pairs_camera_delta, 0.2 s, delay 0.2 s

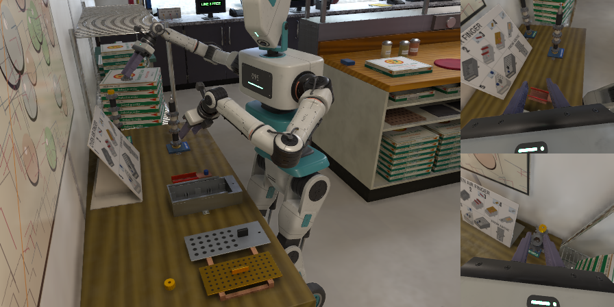R -492 -378 1784, -56 83 -3, -59 -36 72, 33. L -159 -79 1429, -44 39 81, 76 -32 57, 50. Base. Camera 818, -3 -89 -46

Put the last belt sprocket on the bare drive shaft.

R: position x=+97 y=+21 z=-46 rotation rx=-0.7 ry=-9.2 rz=-5.4 grip=-31 | L: position x=+0 y=+0 z=+0 rotation rx=+0.0 ry=-0.1 rz=+0.0 | base forward=+0 left=+0 turn_left=+0.0
